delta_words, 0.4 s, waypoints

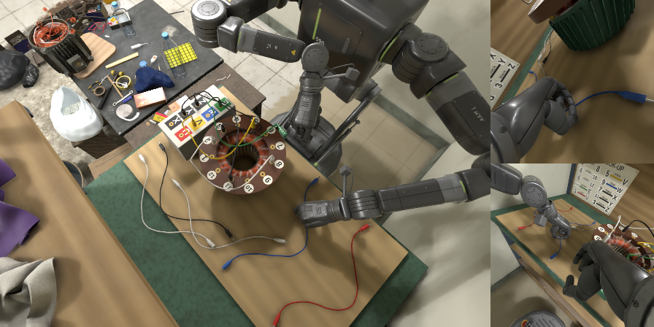R 191 679 362, 30 94 -16, -47 0 -89, 14, tips 17 26 107, 17 68 107, 6 43 74, -10 40 66, -21 39 60. L 178 821 144, 0 100 0, 100 0 4, 0, tips 18 -40 107, 19 -52 108, 6 -43 66, -10 -40 59, -21 -40 53. Base. Camera 832, -2 93 37, 100 2 0

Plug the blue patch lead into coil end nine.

R right 0 open 1t500500500i500500500m500500499r500501499l500500500 L up 46 away 5 cw 1 tipleft 1t502482488i503516488m500499497r499498497l500498498 B500500500
